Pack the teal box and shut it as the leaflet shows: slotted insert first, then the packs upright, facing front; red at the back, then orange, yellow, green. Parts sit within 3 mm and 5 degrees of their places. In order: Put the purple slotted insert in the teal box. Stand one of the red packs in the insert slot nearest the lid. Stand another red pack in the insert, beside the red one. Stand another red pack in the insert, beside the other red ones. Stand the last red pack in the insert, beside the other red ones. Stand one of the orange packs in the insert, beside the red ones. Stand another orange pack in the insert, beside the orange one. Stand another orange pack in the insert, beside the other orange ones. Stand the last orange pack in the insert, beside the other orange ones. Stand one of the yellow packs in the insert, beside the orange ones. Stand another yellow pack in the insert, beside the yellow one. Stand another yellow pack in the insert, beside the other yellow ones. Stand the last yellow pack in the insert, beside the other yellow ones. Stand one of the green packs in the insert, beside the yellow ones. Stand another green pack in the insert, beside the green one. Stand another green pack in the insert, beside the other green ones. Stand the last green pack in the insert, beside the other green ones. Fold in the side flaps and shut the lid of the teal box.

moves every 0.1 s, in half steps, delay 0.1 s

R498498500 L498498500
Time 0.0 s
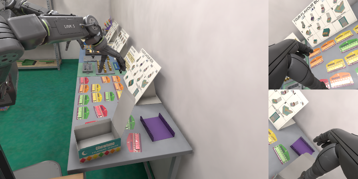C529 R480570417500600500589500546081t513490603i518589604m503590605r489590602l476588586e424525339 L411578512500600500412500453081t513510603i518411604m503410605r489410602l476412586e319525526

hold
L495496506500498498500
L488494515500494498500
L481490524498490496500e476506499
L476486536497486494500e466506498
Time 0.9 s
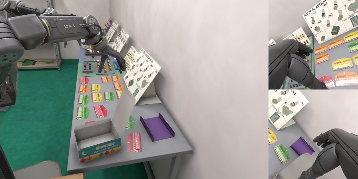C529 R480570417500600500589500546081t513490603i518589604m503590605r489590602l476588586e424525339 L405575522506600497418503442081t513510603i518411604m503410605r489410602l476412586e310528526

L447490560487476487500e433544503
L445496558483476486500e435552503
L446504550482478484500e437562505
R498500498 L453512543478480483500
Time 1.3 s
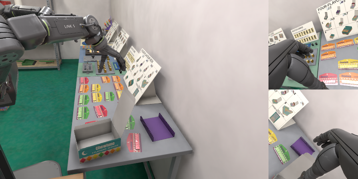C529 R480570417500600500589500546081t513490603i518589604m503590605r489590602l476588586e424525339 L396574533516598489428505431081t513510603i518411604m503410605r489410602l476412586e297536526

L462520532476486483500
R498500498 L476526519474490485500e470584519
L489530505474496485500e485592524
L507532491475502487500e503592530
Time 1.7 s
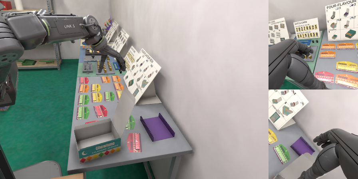C529 R480570417500600500589500547081t513490603i518589604m503590605r489590602l476588586e424525339 L390577538529593476435501424081t513510603i518411604m503410605r489410602l476412586e288550528

L523532476477510487500e516586532
L537528462479516490500e536576536
L546522449483520492500e550566540
L553514438488524497500
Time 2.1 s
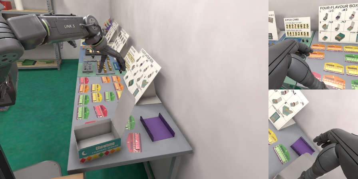C529 R480570417500600500589500546081t513490603i518589604m503590605r489590602l476588586e424525339 L396583533533585459429495430081t513510603i518411604m503410605r489410602l476412586e292568535

L558508430494528499500
Re500498502 L557502426500530502500e579512533
L553498425506528503500e578492525
L547492425513528506500e576468519
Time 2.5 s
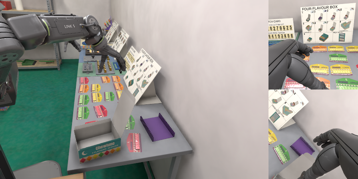C529 R480570417500600500589500546081t513490603i518589604m503590605r489590602l476588586e424525339 L405584522527584453419493442081t513510603i518411604m503410605r489410602l476412586e302573540

L540492428519526508500e575454515
L531492441525522511500e566444507
L523490454527518511500e554434500
L514490467529514511500e543428493
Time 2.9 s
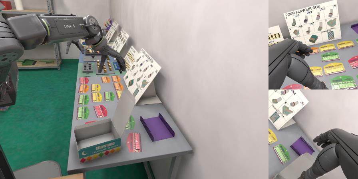C529 R480570417500600500589500546081t513490603i518589604m503590605r489590602l476588586e424525339 L412584510514591460411494454081t513510603i518411604m503410605r489410602l476412586e315566543

L508490479531508512500e534426488
L501490490531504510500e524428483
L498488500529500509500e516430480
L495486507527498509500e509434477
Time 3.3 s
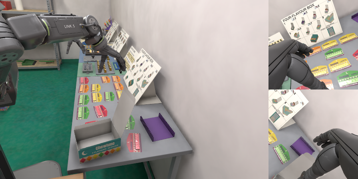C529 R480570417500600500589500546081t513490603i518589604m503590605r489590602l476588586e424525339 L414582507506597477409496458081t513510603i518411604m503410605r489410602l476412586e322553542

L493486511525496509500e505440476
L490486515523496507500e501448476
L490486515520496504500e499456478
L490488515516496504500e496466481
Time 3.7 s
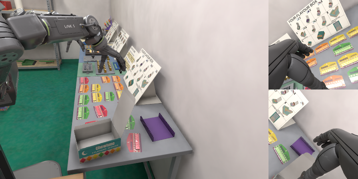C529 R480570417500600500589500546081t513490603i518589604m503590605r489590602l476588586e424525339 L412580511501600494411498455081t513510603i518411604m503410605r489410602l476412586e322540537

L491490511512496503500e498474486
L493492507508496503500
hold
hold
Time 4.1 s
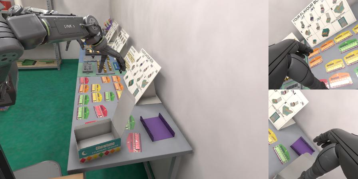C529 R480570417500600500589500546081t513490603i518589604m503590605r489590602l476588586e424525339 L411578513500600499412499453081t513510603i518411604m503410605r489410602l476412586e322537535

hold
hold
hold
L496498498
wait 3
R498498498
R501496494500502498500
R508488483502504498500
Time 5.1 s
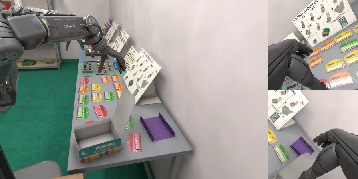C529 R480570417500600500589500546081t513490603i518589604m503590605r489590602l476588586e424525339 L411578512499600499412499453081t513510603i518411604m503410605r489410602l476412586e322537535

R516480466504510496500
R526468447509514495500e481506472
R534460427511520493500e472508463
R539454408515524494500e467512454
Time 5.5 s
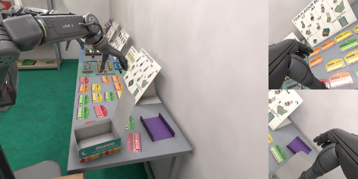C529 R484566410502600503591497541081t513490603i518589604m503590605r489590602l476588586e421526334 L411578513499600499412499453081t513510603i518411604m503410605r489410602l476412586e322537535

R541452390517528492500e464520446
R543452372519530492500e460528441
R542458358523532493500e459538437
R540468345525532495500e461550435
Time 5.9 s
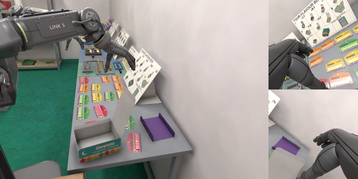C529 R491558394507599513596490526081t513490603i518589604m503590605r489590602l476588586e416529326 L411578512499600499412499453081t513510603i518411604m503410605r489410602l476412586e322537535

R537484337525530497500e465560436
R533506337524528499500e471572440
R530526344524524499500e480580447
R530548362526520501500
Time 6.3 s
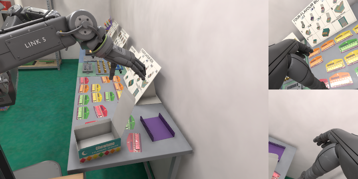C529 R499555366513595527599485506081t513490603i518589604m503590605r489590602l476588586e409540314 L411578512499600499412499453081t513510603i518411604m503410605r489410602l476412586e322537535

R533566387526516505500e502598466
R538580418523508507500e518598480
R542588452519502508500e537590496
R548586489515494508500e549588508
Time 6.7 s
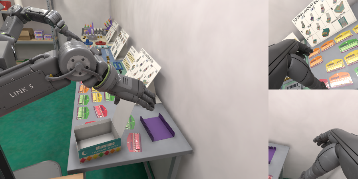C529 R505565344515590542599487493081t513490603i518589604m503590605r489590602l476588586e409558307 L411578512499600499412499453081t513510603i518411604m503410605r489410602l476412586e322537535

R552580524511488507500e562576525
R556562555508482503500e572560538
R556544577500478502500e577538549 Le502496498
R554520593494476497500e576514557 Le498496498
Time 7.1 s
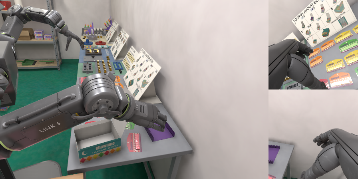C529 R515580346508586551600492499081t513490603i518589604m503590605r489590602l476588586e419572310 L411578512499600499412499453081t513510603i518411604m503410605r489410602l476412586e322537535

R547500602487472494500e573490563 Le498498498
R533492600479470494500e565472562
R518494587474468497500e548462554
R506494569472470497500e535456544
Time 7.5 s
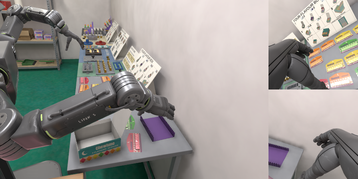C529 R524583365499590544598491519081t513490603i518589604m503590605r489590602l476588586e435570323 L411578512499600499412499453081t513510603i518411604m503410605r489410602l476412586e321536534

R500490550472472497500e524450537
R496484532470476497500e520448534
R496476516470480495500e515444530
R498472504472484495500e503446525
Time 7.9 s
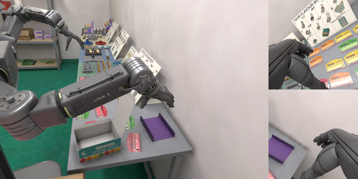C529 R524581373495596526593495537081t513490603i518589604m503590605r489590602l476588586e438561329 L411578512499600499412499453081t513510603i518411604m503410605r489410602l476412586e321536534

R497468494474488495500e501446522
R496466485476492495500e498450518
R496466479479494494500e494454513
R497466477481496494500e493460511
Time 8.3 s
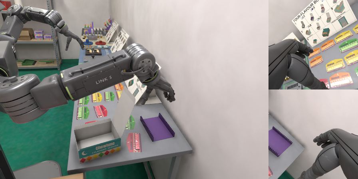C529 R524576372496599511590499544081t513490603i518589604m503590605r489590602l476588586e438552332 L411578512499600499412499453081t513510603i518411604m503410605r489410602l476412586e321536534

R495470477485496494500e493468509
R494474481488498497500e495474509
R496482485492498497500e495482506
R497486490494500499500
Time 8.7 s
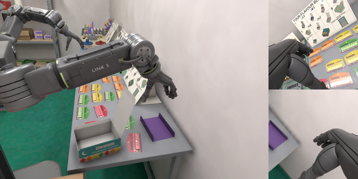C529 R524571368499600502589500546081t513490603i518589604m503590605r489590602l476588586e436548333 L411578512499600499412499453081t513510603i518411604m503410605r489410602l476412586e321536534

hold
R496496500498500500500
hold
hold
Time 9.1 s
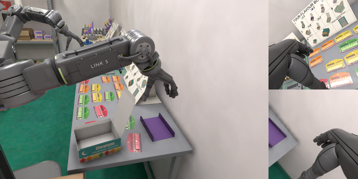C529 R524570366499600500588501547081t513490603i518589604m503590605r489590602l476588586e436546333 L411578512499600499412499453081t513510603i518411604m503410605r489410602l476412586e321536534

hold
hold
hold
R496498500
hold
R494498499
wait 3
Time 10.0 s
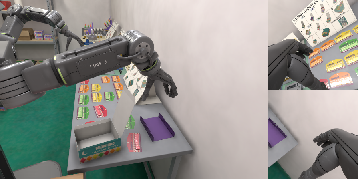C529 R524570366500600500588500547081t513490603i518589604m503590605r489590602l476588586e436546333 L411578512499600499412499453081t513510603i518411604m503410605r489410602l476412586e321536534

hold
Lt500503499i500496498m500498499
Lt500510495i500489494m500493496r500496498l500498499
Lt498515491i500485491m500486491r500490494l500494496
Lt500516488i500482488m500485490r500483489l498487490
Lt500511491i500487490r500487491l498487488
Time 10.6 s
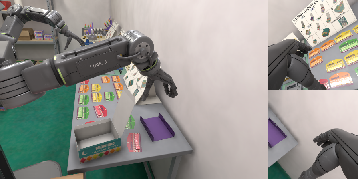C529 R524570366500600500588501547081t513490603i518589604m503590605r489590602l476588586e436546333 L411578512499600499412499453081t512525595i518399598m503398597r489400596l476406581e321536534

Lt500506494i500491492m500492494l499491491
Lt500503497i500498497m500495496r500494495
Li500497495l500497496
Li500499497l499497496
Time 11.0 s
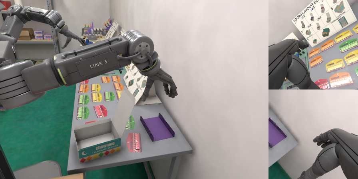C529 R524570366500600500588501547081t513490603i518589604m503590605r489590602l476588586e436546333 L411578512499600499412499453081t512531589i517393595m503390592r489391589l475398574e321536534

Li500497496
Ri501500500r500491501l500498501 Li500498497
Rm501500500r500464495l502480506 Ll499497497
Ri502500500m502500500r502447473l505455497
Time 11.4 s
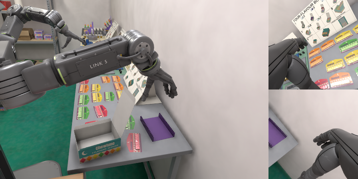C529 R524570366500600500588501547081t513490603i518589604m504590605r489575603l477582589e436546333 L411578512499600499412499453081t512531589i517391590m503389591r489389588l475397572e321536534

Rr502458456l506449473 Ll499498497
Rr502481463l503469461
Rl501491472
Rr500500496l500500487
